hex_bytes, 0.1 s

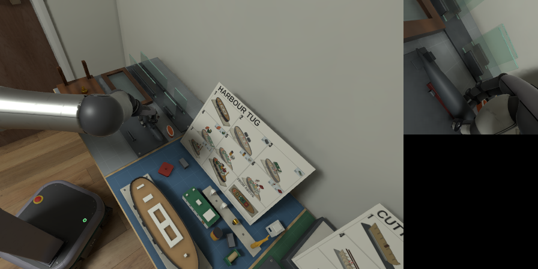R -112 731 574, 10 99 -12, 78 0 62, 23, tips 12 20 105, 20 55 106, 5 55 106, -8 34 55. Base. Camera 1565, 12 80 59, 99 -15 0

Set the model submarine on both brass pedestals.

800800800800800800ED38078457E67FF7DF7F28007D97EC8007FC7F1800800800
